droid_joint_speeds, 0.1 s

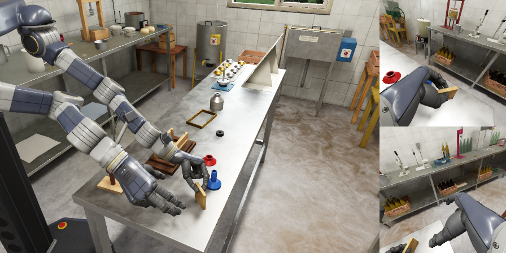R joints -45 61 83 97 -29 -53 19, 628 -266 187, 61 35 -71, 50 -87 0, 96, tips 15 -11 123, 24 105 125, 6 106 125, -10 40 66, -22 39 59. L joints -11 55 -60 40 1 -39 116, 700 -117 59, 35 -60 -72, -86 -50 0, 6, tips 15 -34 124, 24 -55 125, 6 -55 125, -10 -40 63, -21 -39 58. Torso joints 656. Base. Camera 714 -734 669, -7 85 -53, 100 9 1

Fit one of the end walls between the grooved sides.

[0.00, 0.00, 0.00, 0.00, 0.00, 0.00, 0.00, 0.00, 0.000, 0.000, 0.000, 0.000, 0.000, 0.000, 0.000, 0.000, 0.000, 0.000, 0.000, 0.000, 0.000, 0.000, 0.000, 0.07, 0.03, 0.03, 0.20, 0.08, -0.17, -0.13, 1.00, 0.000, 0.000, 0.000, 0.000, 0.011, 0.006, 0.000, 0.000, 0.000, 0.000, 0.000, -0.021, 0.004, 0.000, -0.011, 0.000, 0.000, 0.000, 0.00]
